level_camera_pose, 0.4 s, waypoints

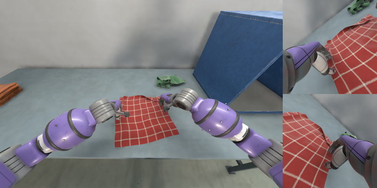R 135 469 353, -1 100 3, -24 -3 97, 40, tips 15 19 124, 21 74 125, 4 74 125, -13 75 122. L -129 469 304, 0 100 3, 7 3 -100, 40, tips 15 -19 125, 21 -74 126, 4 -74 126, -13 -74 122. Base. Head 0 45. Camera 1306, 0 71 71, 100 0 0
R534617338499600503476497597040t500500500i500500500m500500500r500500500 L468617326500600503507503400040t500500500i500500500m500500500r500500500 B500500500 E500500

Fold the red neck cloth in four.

R535622339499600503476497597040t500499500m500501500 L465622327500600504507504400040m500499499
